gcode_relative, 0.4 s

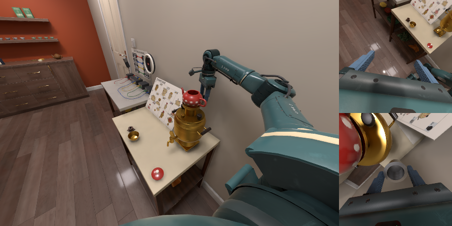R 490 -538 295, 0 -2 -100, 89 -46 1, 63. L 389 353 347, 53 -48 -70, -67 -74 0, 110. Base. Camera 103 -48 600, 68 -44 -58, -55 -84 0

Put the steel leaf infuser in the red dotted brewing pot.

T1 G91 G1 X-0.5 Y12.8 Z92.8 A0.2 B-0.3 C-3.3 S60.4
